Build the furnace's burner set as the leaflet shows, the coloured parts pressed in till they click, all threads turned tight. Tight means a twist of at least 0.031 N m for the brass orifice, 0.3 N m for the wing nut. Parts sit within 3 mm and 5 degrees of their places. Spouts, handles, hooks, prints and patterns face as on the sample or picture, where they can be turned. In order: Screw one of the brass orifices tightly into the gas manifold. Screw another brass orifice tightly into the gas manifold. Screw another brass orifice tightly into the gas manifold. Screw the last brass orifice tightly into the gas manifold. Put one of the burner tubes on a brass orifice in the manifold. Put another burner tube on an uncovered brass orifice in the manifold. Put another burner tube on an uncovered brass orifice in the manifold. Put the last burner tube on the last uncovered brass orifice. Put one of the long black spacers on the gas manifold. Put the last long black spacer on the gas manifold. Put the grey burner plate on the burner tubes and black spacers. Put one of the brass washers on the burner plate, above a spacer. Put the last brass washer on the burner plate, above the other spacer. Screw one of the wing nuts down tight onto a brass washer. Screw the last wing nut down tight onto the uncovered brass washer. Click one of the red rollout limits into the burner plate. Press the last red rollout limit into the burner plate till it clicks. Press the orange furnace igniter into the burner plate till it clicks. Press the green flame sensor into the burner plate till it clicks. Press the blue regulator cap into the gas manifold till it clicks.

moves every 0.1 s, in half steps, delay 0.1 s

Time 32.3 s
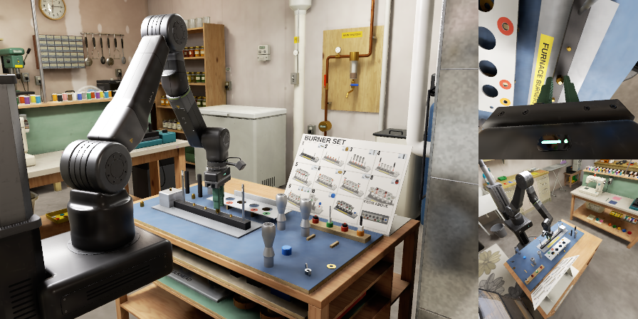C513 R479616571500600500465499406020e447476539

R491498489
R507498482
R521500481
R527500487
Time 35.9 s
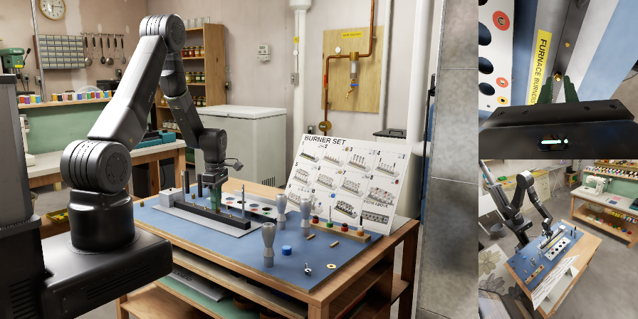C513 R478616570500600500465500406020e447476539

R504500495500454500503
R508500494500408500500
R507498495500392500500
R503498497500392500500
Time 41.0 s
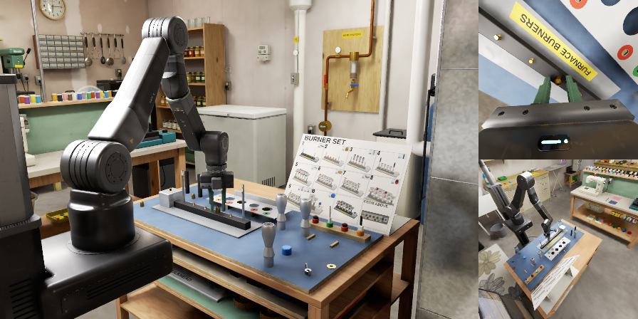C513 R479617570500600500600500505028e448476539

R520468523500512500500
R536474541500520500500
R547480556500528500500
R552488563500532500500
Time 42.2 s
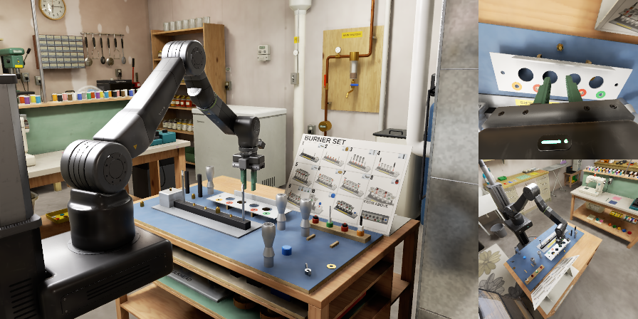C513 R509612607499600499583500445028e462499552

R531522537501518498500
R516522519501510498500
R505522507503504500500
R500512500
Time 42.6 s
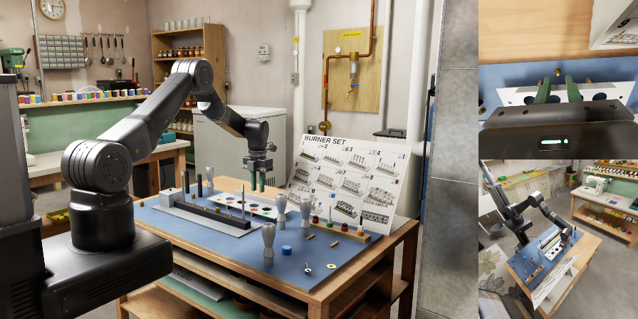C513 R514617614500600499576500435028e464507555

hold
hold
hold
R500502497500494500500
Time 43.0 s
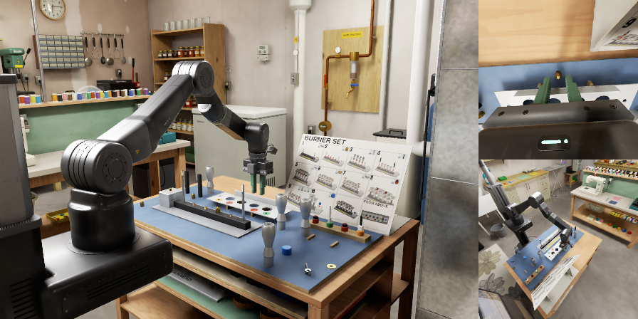C513 R514618614500600500576500435028e464507556

R500504497500488500500
R498508499500482500500
R498510499500476500500
R500512497500476500500
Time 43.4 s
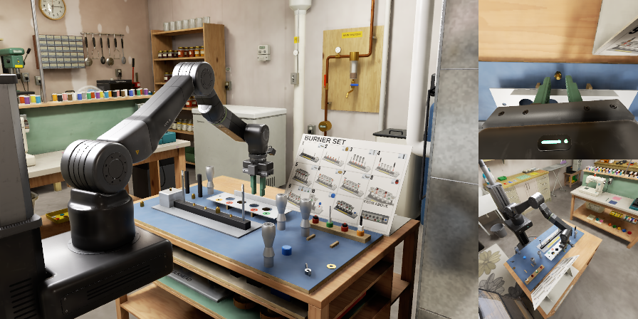C513 R514620614500600500584500446028e465508556

R500510497500478500500
R498514496500486500500
R498518499500494500500
R498524499
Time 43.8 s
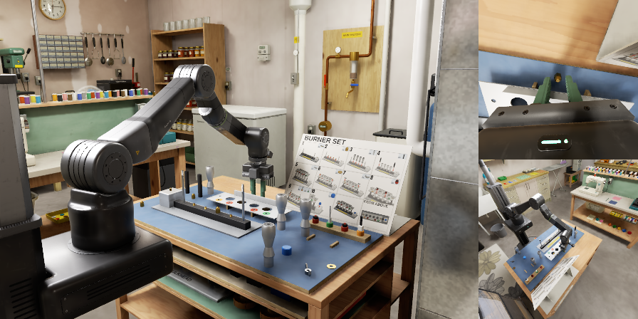C513 R514624614500600500590500455028e465511557

R498524499501498498500
R500514497
R500502497500500500500
hold
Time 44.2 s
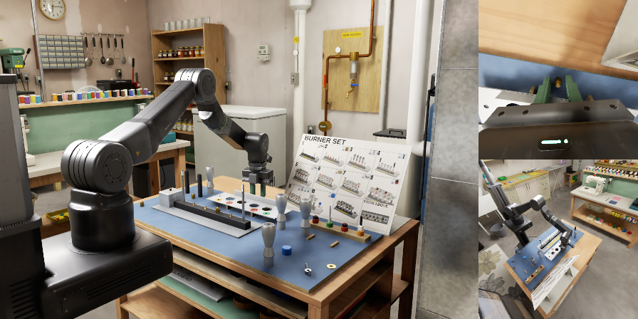C513 R514627613500600500590500456028e465512558

hold
R498498499500500500482
hold
hold
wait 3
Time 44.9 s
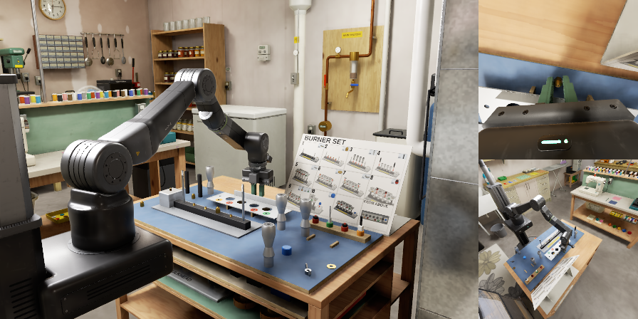C513 R514627614500600500590500456014e465513558

R500496497
R500478497
R498456496
R489436491
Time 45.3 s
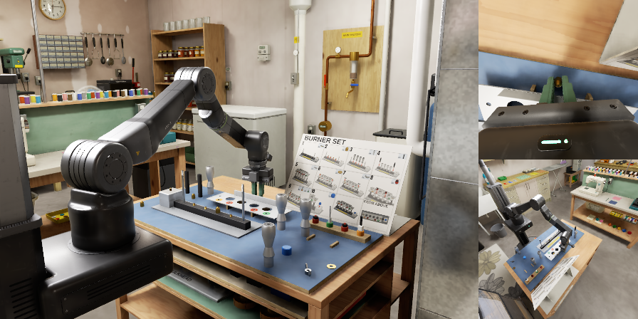C513 R514624613500600500590500456014e465511557

R474428481
R452432464
R432444450
R419462441
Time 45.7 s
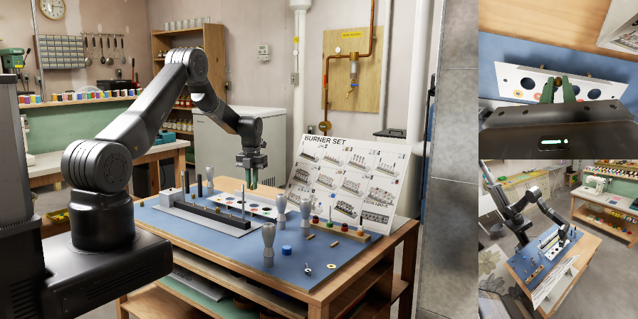C513 R504609606500600500590500456014e458493550

R413478436
R411492434
R411500434
R413510433
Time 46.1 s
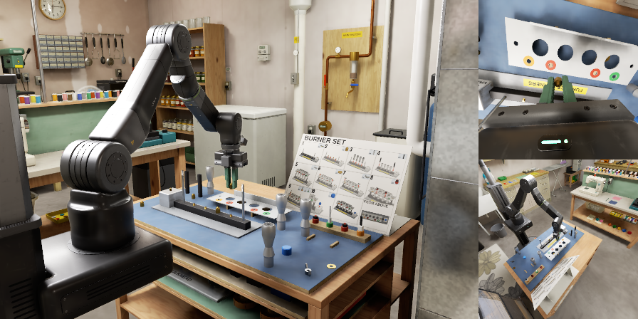C513 R488606594500600500590500456014e450482544

R414518434
R426524445
R443528456
R467528474
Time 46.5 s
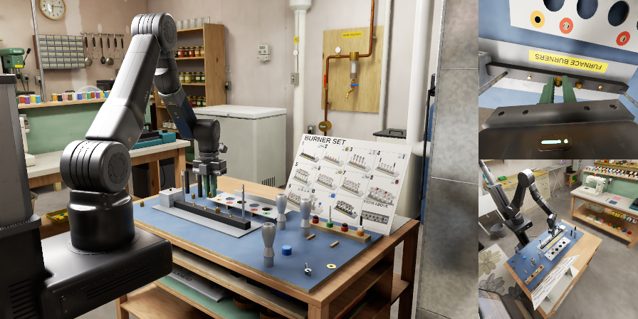C513 R469612581500600500590500456014e440475541

R486526488
R497516495
hold
hold
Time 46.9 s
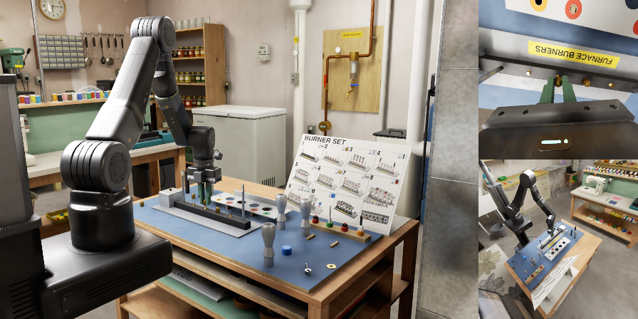C513 R467616579500600500590500456014e439477543

hold
R500506500
R502512501
R500512500
R498508499500506500500
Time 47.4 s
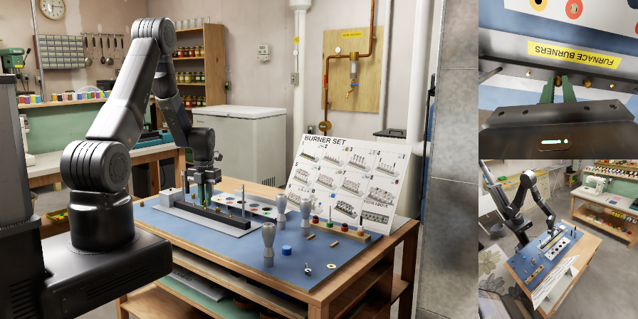C513 R468618580500600500590500456014e440478544

R498506499500544500500
R501502498500586500500
R501500498500604500500
R500500500501608498500
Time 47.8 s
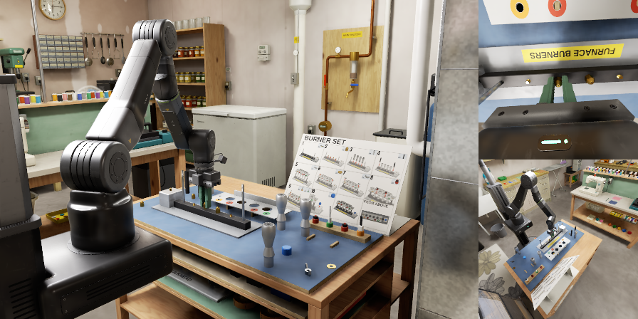C513 R468618580500600500564500423014e440479545

R500500500501608498500
R500500500500600500500
R500500500500564500500
hold
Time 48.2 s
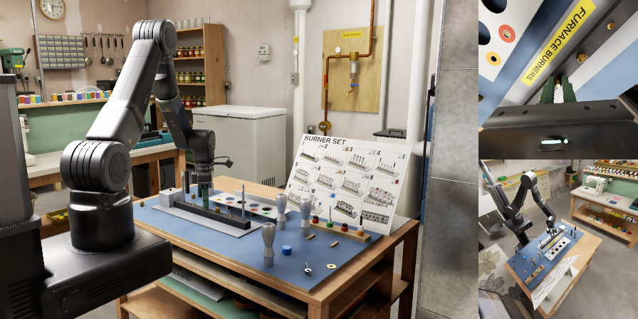C513 R468619580500600500494500400014e440479544

R500500500500504500500
hold
R500500500500500500510
R500500500500500500505
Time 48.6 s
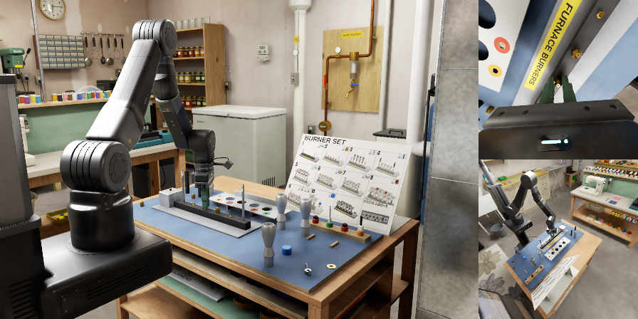C513 R468619580500600500490500401014e440479544

hold
hold
hold
hold
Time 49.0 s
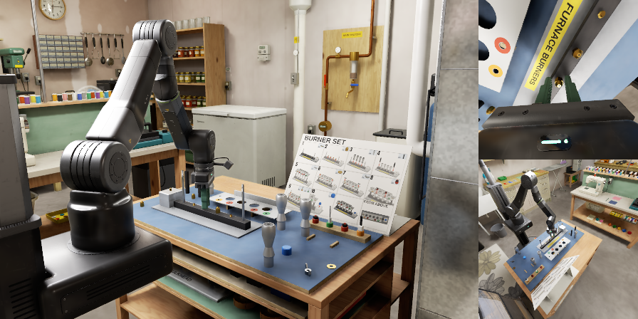C513 R468619580500600500490500401019e440479545

R497496497
R493486499
R489478498
R491482492
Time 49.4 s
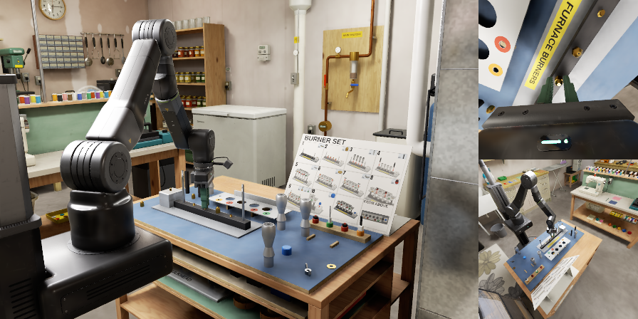C513 R467617580500600500490500401019e439477543

R499492489
R516498490
R528500495
R526500501
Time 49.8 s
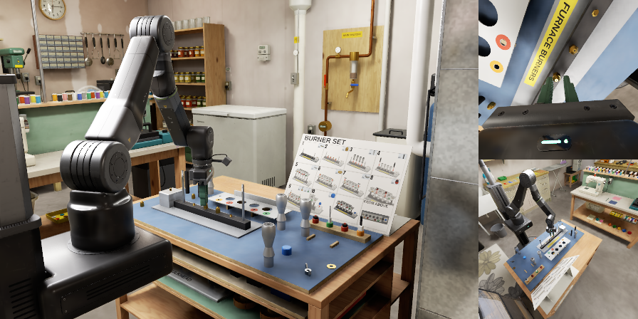C513 R468616579500600500490500401019e441477542

R513500509
R494500510
R479498509
R471498506
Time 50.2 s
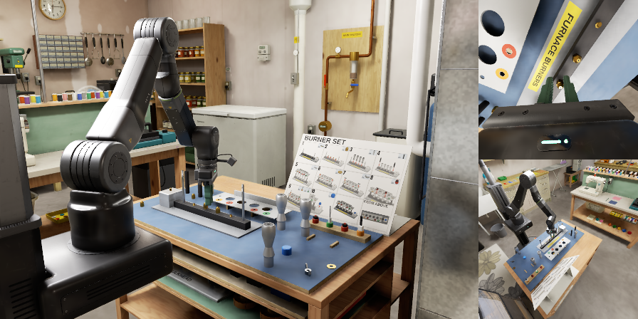C513 R470616580500600499490499401019e441478543

R469498502
R481498494
R495498488
R513498485
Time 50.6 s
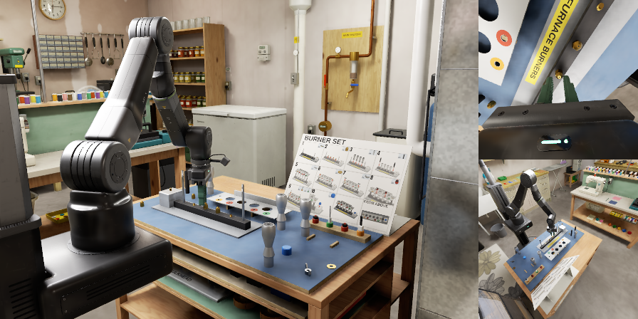C513 R465616580500600499490499401019e438477543

R526498488
R530498496
R526498501
R509498508
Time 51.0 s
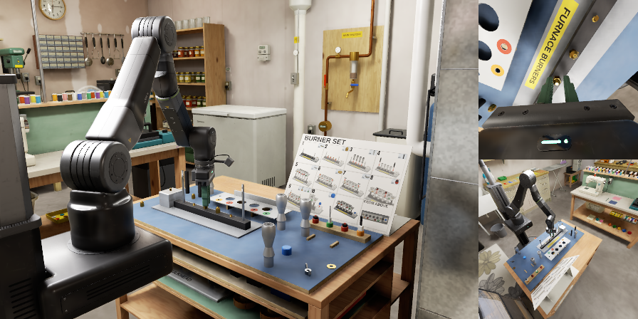C513 R470616579500600500490500401019e441477542

R492500512
R478500510
R469500505
R472500499
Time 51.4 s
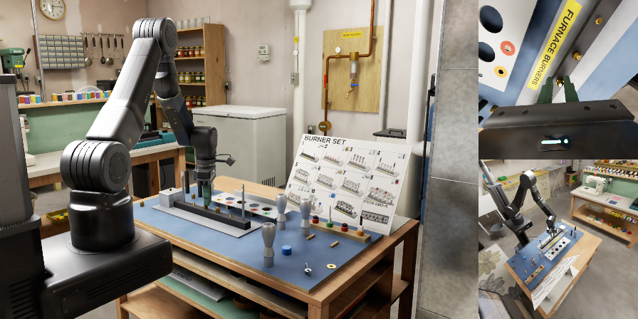C513 R468616580500600499490499401020e439477543

R481498494
R498498487
R516498485
R528500489
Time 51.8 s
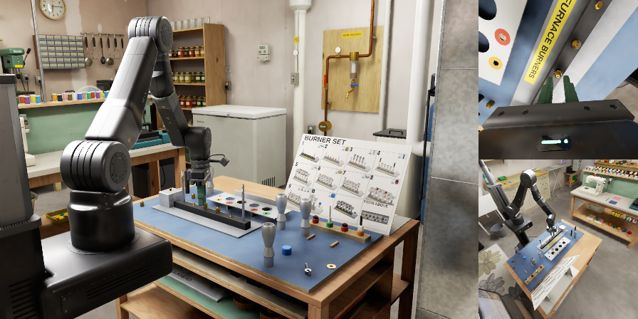C513 R465616579500600500490500401019e439477543

R531500495
R521500503
R508498509
R490498512
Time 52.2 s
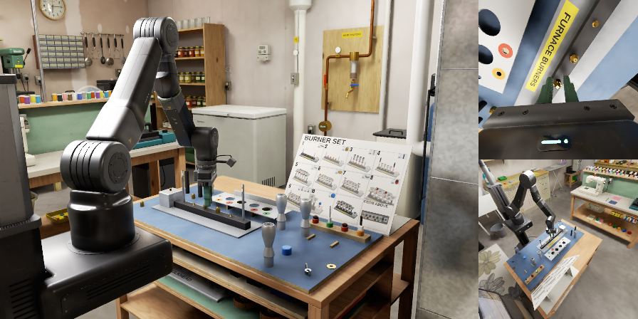C513 R470616579500600500490500401019e441478543

R477498509
R469498505
R472498499
R485498493
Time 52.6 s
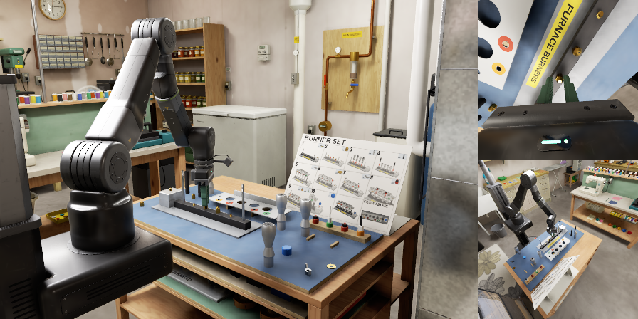C513 R466616580500600499490499401020e439478544

R500498487
R517500486
R528500489
R521500497
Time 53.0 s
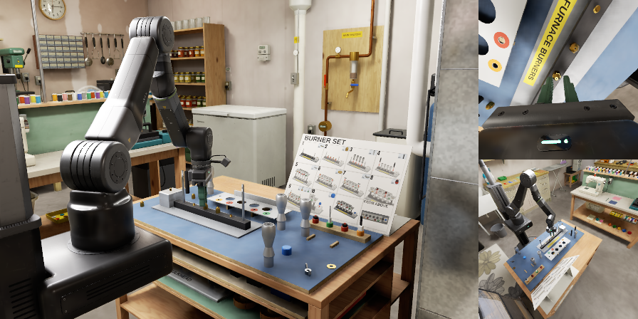C513 R467616579500600500490500401019e440477543

R510498503
R502498504
hold
hold
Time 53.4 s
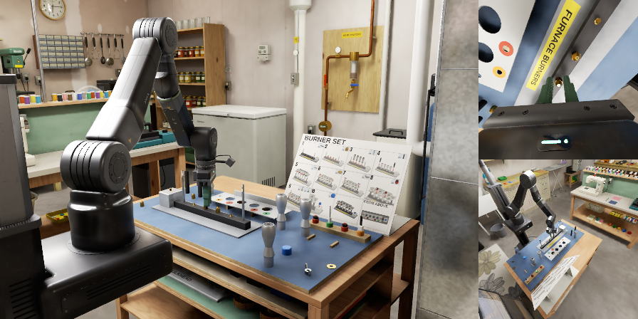C513 R469616580500600500490500401019e441478543

hold
R493498499500460500504
R487498500500420500500
R491498498500406500500
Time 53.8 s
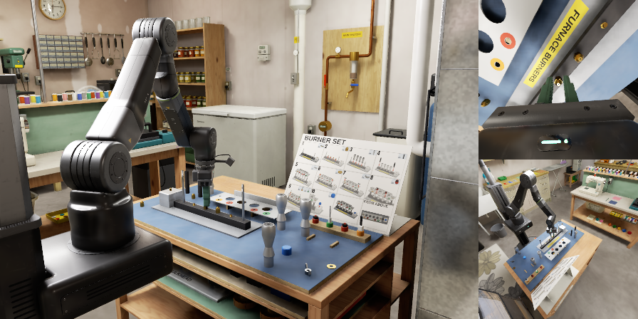C513 R468616580500600500519500402019e440477543

R497498497502406501500
R501498498502406501500
R501500498500406500500
R500500497500406500500
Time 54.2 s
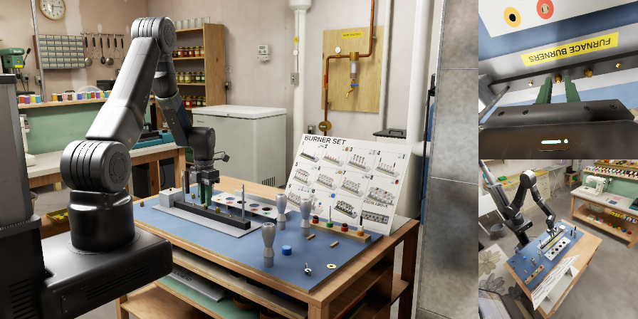C513 R468616580500600500573500431023e440477543

R500500497500406500500
R500508497500406500500
R500516497500412500500
R500512500500444500500
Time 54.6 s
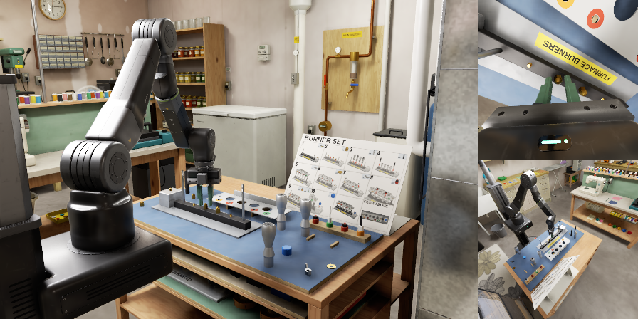C513 R468619580500600500600500503023e440479544

hold
hold
hold
R500498497500500500487
hold
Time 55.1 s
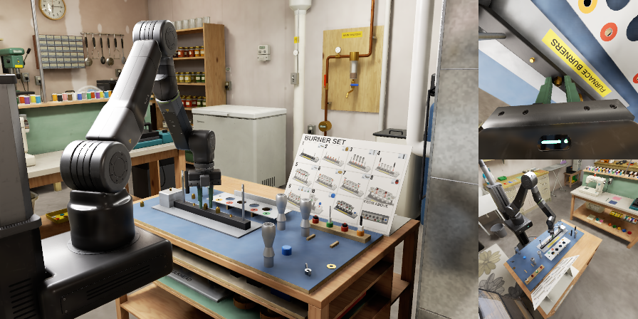C513 R468619580500600499599500512023e440479545

hold
hold
hold
hold
R500500497501516498500
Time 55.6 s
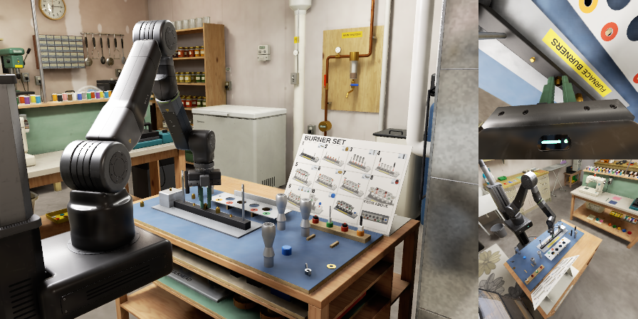C513 R467619580500600499599500512014e440479545

R500500497501546498500
R501500496500550500500
R501500496500528500500
hold
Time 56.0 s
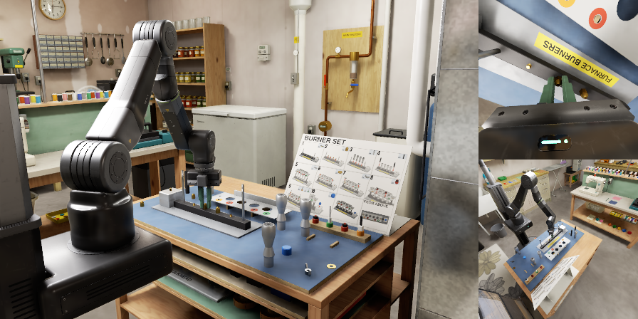C513 R467619580500600500599500484014e440479545

hold
R501500496500542500500
R501500496501584498500
R500500497501600498500
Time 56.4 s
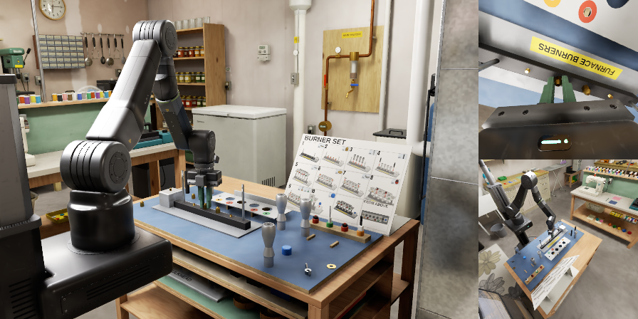C513 R467619579500600500590500455015e440479545

R501500498500602500500
R501498498500602500500
R500498497500604500500
R500498497500604500494
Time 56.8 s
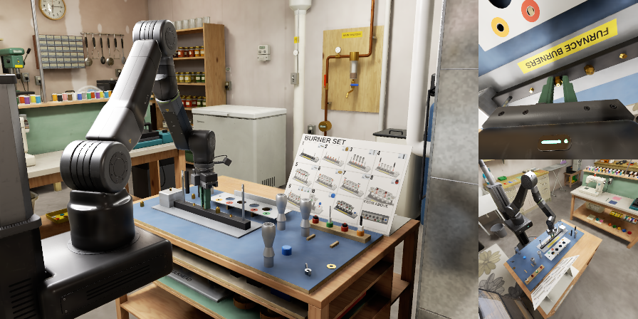C513 R467619580500600500535500406015e440479545

R501498498500596500500
R503498497501560498505
hold
R500498497498506499500
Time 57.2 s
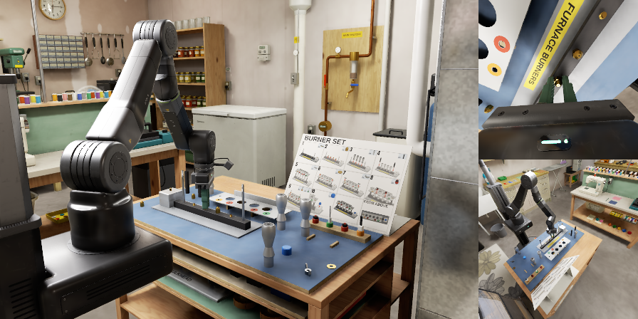C513 R468619580500600500491500400015e440479545

hold
hold
hold
R500500497500504500513
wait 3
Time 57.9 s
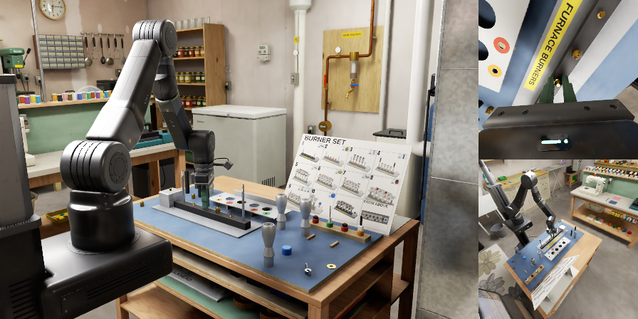C513 R468619580500600500490500401021e440479545

hold
R500498497500500500500
R500486497
R498468499
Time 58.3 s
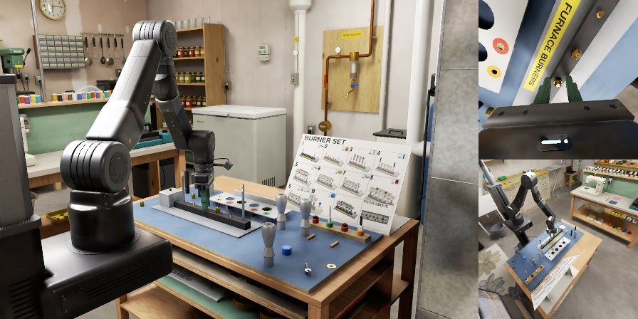C513 R468619579500600500489500401028e440479545

R497444500
R494422500
R485408505
R470404514
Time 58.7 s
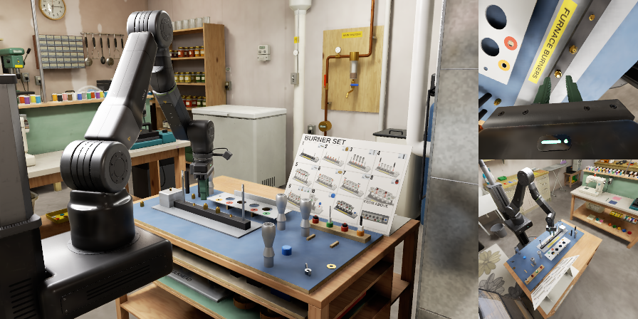C513 R467608580500600500489500401028e438472538

R452412522
R436428529500498500500
R423448537
R412468541
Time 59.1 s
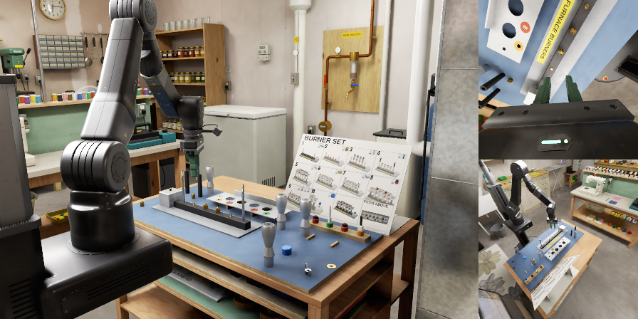C513 R455588586501600500490500401028e427462527

R407488544499498502500
R407506544
R410518544502498501500
R411528542502498501500
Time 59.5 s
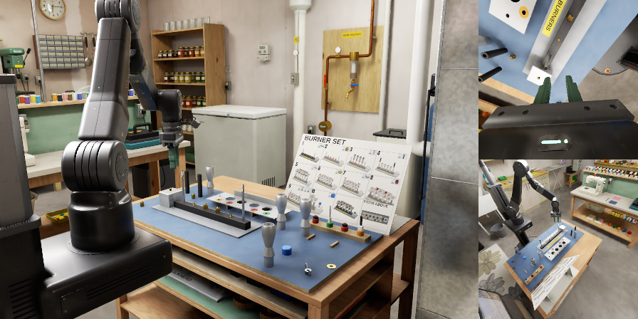C513 R437586594500600499491499400028e419464530

R414538539502498501500
R418548537
R422558536500498500500
R429566534
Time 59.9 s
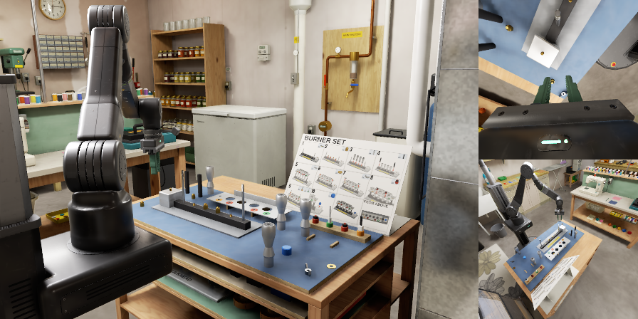C513 R416596605500600500492500400028e407473541

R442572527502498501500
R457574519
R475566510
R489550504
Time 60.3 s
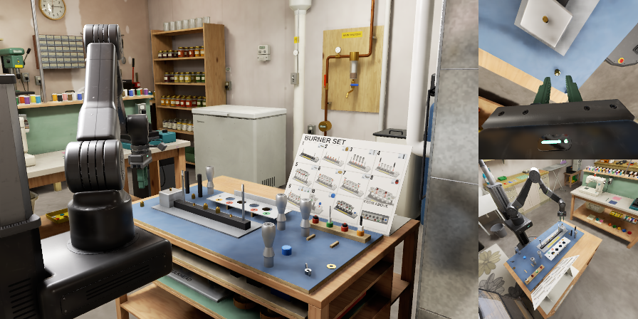C513 R405610610500600499493500400028e401482549

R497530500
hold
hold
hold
